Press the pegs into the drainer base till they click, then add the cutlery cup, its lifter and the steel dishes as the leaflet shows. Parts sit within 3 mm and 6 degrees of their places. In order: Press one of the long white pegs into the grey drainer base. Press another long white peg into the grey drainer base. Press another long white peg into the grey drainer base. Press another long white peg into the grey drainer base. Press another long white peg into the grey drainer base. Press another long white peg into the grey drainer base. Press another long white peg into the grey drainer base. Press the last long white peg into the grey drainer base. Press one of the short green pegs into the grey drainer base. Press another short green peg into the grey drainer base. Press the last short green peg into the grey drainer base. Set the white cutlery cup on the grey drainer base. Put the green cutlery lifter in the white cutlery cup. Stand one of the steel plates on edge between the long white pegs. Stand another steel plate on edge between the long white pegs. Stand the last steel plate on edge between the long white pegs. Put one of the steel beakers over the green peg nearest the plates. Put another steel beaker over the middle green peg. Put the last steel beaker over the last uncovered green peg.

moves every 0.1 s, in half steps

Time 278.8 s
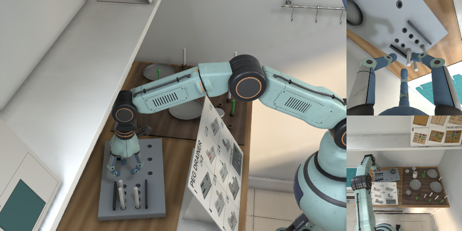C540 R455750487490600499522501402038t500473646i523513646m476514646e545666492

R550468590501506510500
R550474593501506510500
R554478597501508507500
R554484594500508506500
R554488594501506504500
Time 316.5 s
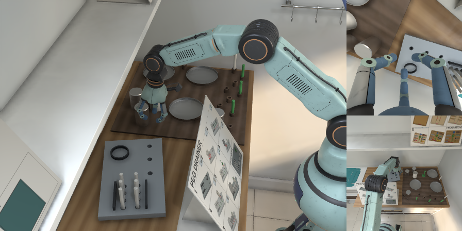C540 R474751553490599504479502402038t500473646i523514647m476513646e556657519

R513504553503512503500
R507504531501508501500
R504502516
hold
hold
hold
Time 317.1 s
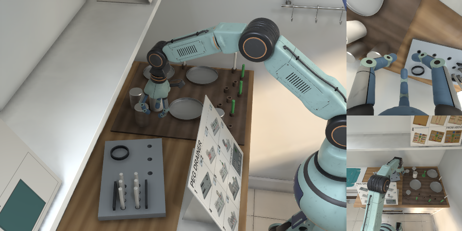C540 R476751559489599505474502403038t500473646i523514647m476513646e557658523

B500499500
B500495500
B500490500
B501485500
B501480500
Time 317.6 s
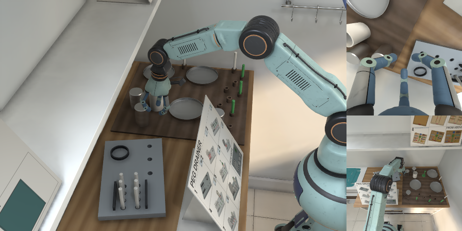C540 R477751564489599505474502403038t500473646i523514647m476513646e557658527

B501476500
B500472500
B500469500
B501467500
R500500500 B501465500
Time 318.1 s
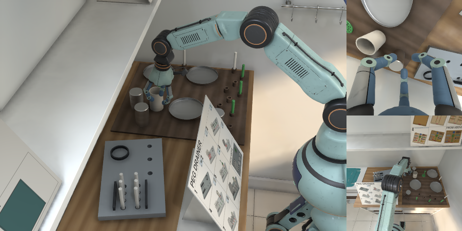C540 R479751580489599505474502403038t500473646i523514647m476513646e560658542

B501464500
B501464500
B501465500
B501466500
B501468500
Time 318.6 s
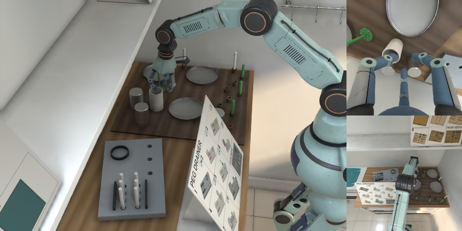C540 R482751599489599505474502403038t500473646i523514647m476513646e563658562

B501471500
B501474500
B501478500
B500483500
B500489500
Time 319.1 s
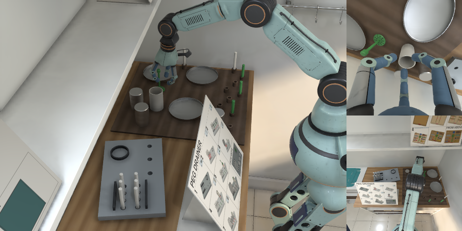C540 R484751612489599505474502403038t500473646i523514647m476513646e564658575

B500494500
hold
hold
hold
hold
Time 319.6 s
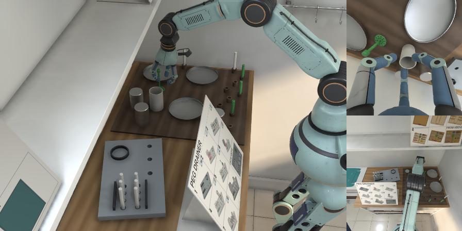C540 R484751612489599505474502403038t500473646i523514647m476513646e565658576

hold
R506498521499508501500
R514496544500516503500
R521494567501522504500
R526492585500530506500
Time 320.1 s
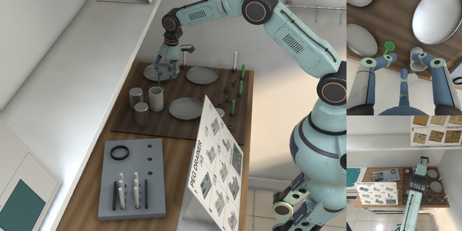C540 R487750623487599507461501408038t500473646i523514647m476513646e566658580

R530492595498534507500
R530492600500536506500
R531490605500536506500
R530490603501534507500
R531492602501532507500
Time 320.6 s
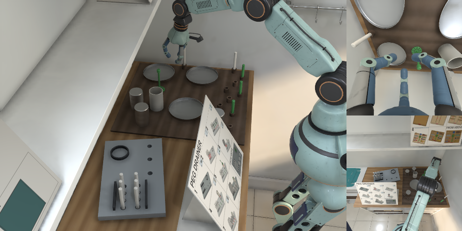C540 R495748651484598511433497425038t500473646i523514647m476513646e570661592

R533494603500528506500
R533496603500528506500
R530500600500530506500
R526508587500534506500
R521514567503534506500
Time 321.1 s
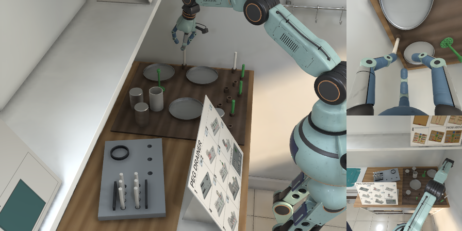C540 R503748677483597514415493448038t500473646i523514647m476513646e573672606

R514516544503530506500
R506516521501524504500
R502518509500516503500
R500518503500508503500
R500510500
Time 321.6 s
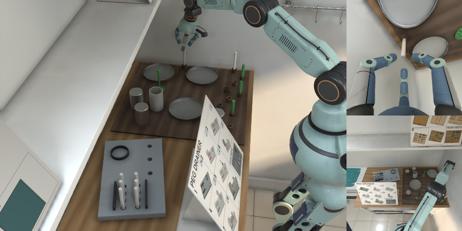C540 R505753682482597517408490463038t500473646i523514647m476513646e574676608

hold
hold
R500500500
R500502500t500505501i495496500m504498501
R501512501t500511501i489493500m510495501
R503522503t500512500m510495500
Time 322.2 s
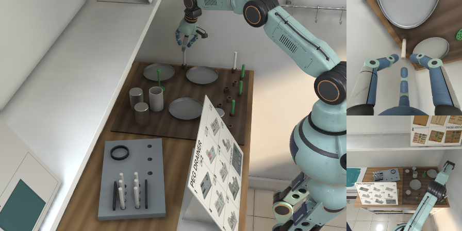C540 R505754682482597518408490462026t500480647i518510647m481511647e574676609

R503526503t500512499i490494499m511494499
R501526501t500509496i490494495m510494495
R503524500t500504500i496498500m504498500
R501520499t500506497i491495495m509495495
R500518500t500514493i482490489m519489488
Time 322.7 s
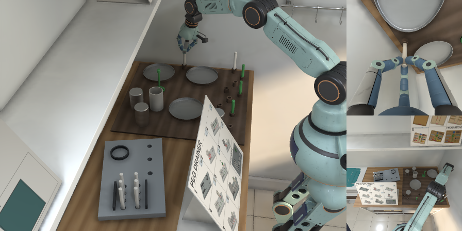C540 R505760682482597518408490462008t500489646i509505646m488507646e573677609

Rt500522486i473484478m529483477
Rt500519488i476486481m527485479
Rt500518489i477487483m526486480
Rt500517490i478488484m526486481
hold
Rm526486480
hold
R500502500
R500486500
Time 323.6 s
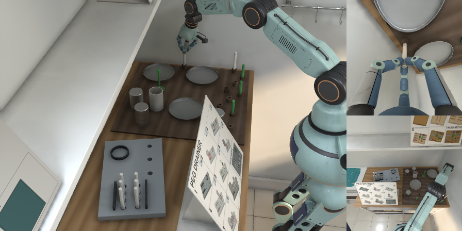C540 R505760682482597518408490463006t500490645i508505645m489506646e573678609

R499468499
R498458491500494500500t500512493i483492489m521489486
R495458477500488500500t500511494i484492491m519490488
R491468449500484500500
R489478420500482500500
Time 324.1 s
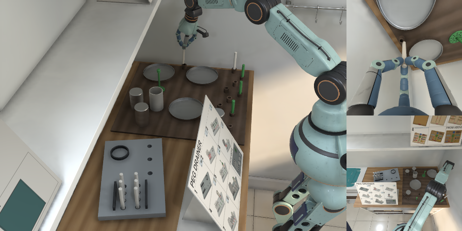C540 R504751677481597516411490456006t500490645i509505645m489506646e574670605

R485486402500484500500
R484494397500486500500t499513493i481491488m521488486
R481500397499488499500t499512494i483493490m519489488
R483502396499488499500t499513493i482492488m520489486
R484504397499486499500t499512494i484493490m519490488
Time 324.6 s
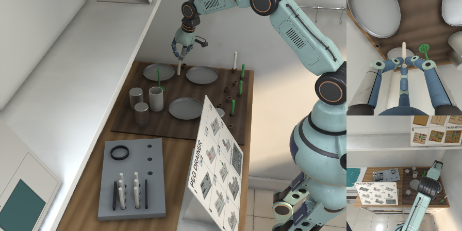C540 R500750649479597514418490444006t500490645i509505646m489506646e575655590

R483504396499484499500t499511494m518490488
R483504396500484500500t499513493i482492489m520489487
R483502399500484500500t499510495i486494492m517491490
R484502397497484500500t499510495
R484504403497486500500t499510495i486495492
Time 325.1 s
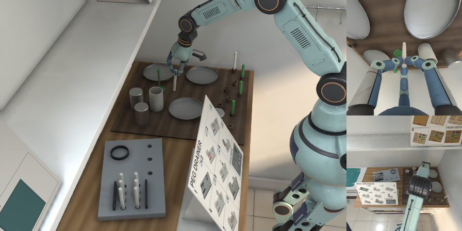C540 R495751620477597511427490432007t500489646i509505646m489506646e576647577

R486504415499486499500t499510495m516492490
R489502432500488500500
R493502452499492501500
R496502469
R496500484499498499500t499509495i487495493
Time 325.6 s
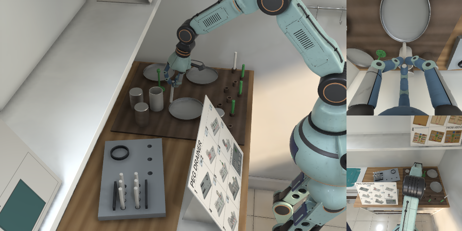C540 R493751603476597509433490426007t500490646i509505646m489506646e575644570

R499500496t499509495
Rt499509495m515492491
Rt499509495
Rt499509495 B500501500
B500504500
B500509500
